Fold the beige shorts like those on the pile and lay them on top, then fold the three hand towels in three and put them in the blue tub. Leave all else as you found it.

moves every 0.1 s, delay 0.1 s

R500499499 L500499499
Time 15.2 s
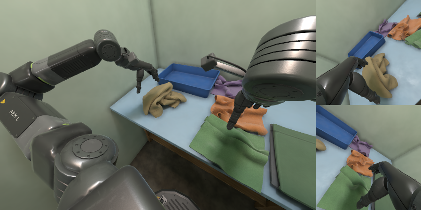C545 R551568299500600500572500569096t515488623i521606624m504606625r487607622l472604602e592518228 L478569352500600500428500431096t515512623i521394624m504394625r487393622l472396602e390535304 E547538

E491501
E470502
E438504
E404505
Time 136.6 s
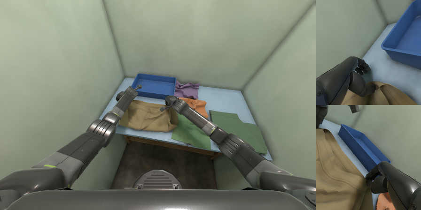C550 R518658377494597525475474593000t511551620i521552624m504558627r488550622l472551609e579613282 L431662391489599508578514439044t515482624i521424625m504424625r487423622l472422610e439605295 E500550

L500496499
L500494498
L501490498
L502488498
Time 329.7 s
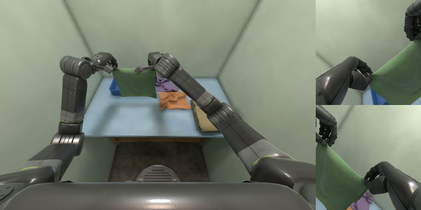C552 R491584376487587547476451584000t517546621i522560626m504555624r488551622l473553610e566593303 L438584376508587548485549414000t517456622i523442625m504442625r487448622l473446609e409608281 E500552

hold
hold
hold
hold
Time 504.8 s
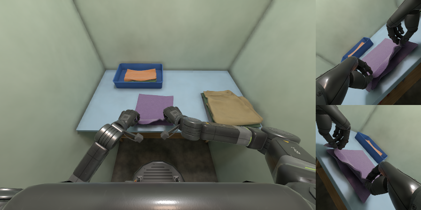C554 R511634322489597524459474587001t514543622i516559626m503558625r487551622l472553609e605598277 L468633317506596526478527406000t519454622i524439626m504442626r488448622l473446609e412627228 E500552

R499508484497500499500t502512496i502487496m501495498r500501500l500501500 L499512492496499501500t498492497i497512496m500506498r500498500l500499500
R499507486498500499500t499501499i500495498m501499499r500505500l500505500 L500510493t498502500i499507498m500502498r500495500l500495500
R499504491t498492501i500502499m500504500r500510500l502507500 L500506496498500500500t497512502i500500499m500497499r500490500
Rt498490501i500503499m500505500r500508500l501507500 L500502498t497514502m500496499l500494500
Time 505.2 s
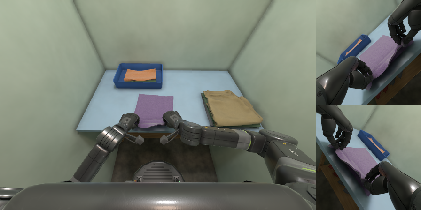C554 R511638316491597520459478589003t516541623i521559626m504558625r487554622l472556609e605600275 L468638314505597522478523405000t518457623i521441626m504442626r488446621l473443609e413627226 E500552

Rt499490501i500503499r500506500l500507500 L499500500t497513502i500496500m500496500l500494500
Rt499495501r500503500 Lt499506501i500498500
Rt500499500 Lt500501500
R500499500t500498500i500503500m500502500r500504500l500504500 Lt500501500i500498500m500498500r500497500l500496500
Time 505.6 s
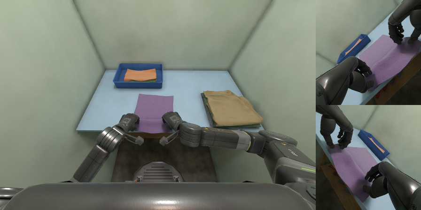C554 R511638315491598520459478589017t515530625i521562625m504562625r487562622l472564609e605601275 L467638314505598521478522405017t515470625i521438625m504438625r488438622l473437609e412627225 E500552

Rm500503500 Lt500502500i500497500m500497500r500496500l500496500
hold
hold
Rt500497500i500503500m500502500r500503500l500502500 Lt500502500i500498500m500498500r500498500l500498500
R500500500t500496500i500504500m500504500r500504500l500504500 Lt500504500i500496500m500496500r500496500l500496500
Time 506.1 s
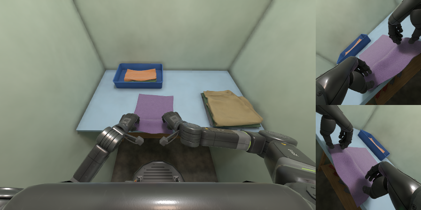C554 R511638315491598520459478589021t515529624i521564625m504565625r487565622l472567609e605601275 L467638314505598521478522405021t515471625i521436625m504435625r488435622l473433609e412627225 E500552

hold
Lr500498500
hold
hold
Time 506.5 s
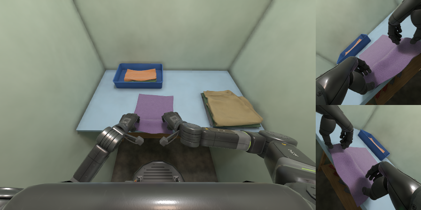C554 R511638315491598520459478589029t514525624i521568625m504569625r487569622l472571609e605601275 L467638314505598521478522405028t515475625i521432625m504431625r488431622l473429609e412627225 E500552

Rt501498500i500503500m500502500r500502500l500502500 L500500500t500502500i500498500m500498500r500498500l499498500
Rt501497500m500503500r500503500l500503500 Lt500504500i500496500m500497500r500497500l499497500
Ri500503500l500503500 Lt500503500r500497500
Rt500498500 L500499500l500498500
Rt500497500i500502500m500502500r500502500l500502500 Lt500502500m500498500r500498500l500498500
Rt500496500i500503500m500503500r500503500l500503500 Lt500503500i500497500m500497500r500497500l500497500
Rt500497500l500503500 Ll500497500
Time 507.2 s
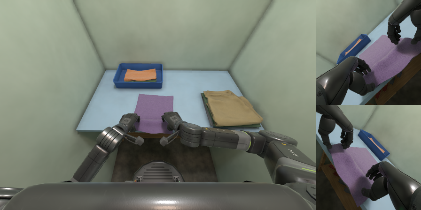C554 R511638315491598520459478589035t515522624i521572625m504572625r487572622l472574609e605601275 L467638313505598521478522405035t515478625i521428625m504428625r488428622l472426609e412627225 E500552

hold
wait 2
Rt500497500i500502500m500502500r500503500l500502500 Lt500502500i500499500m500498500r500498500l500498500
R501499500 Lt500503500i500498500
Rt500498500i500502500l500502500 Lm500498500r500498500
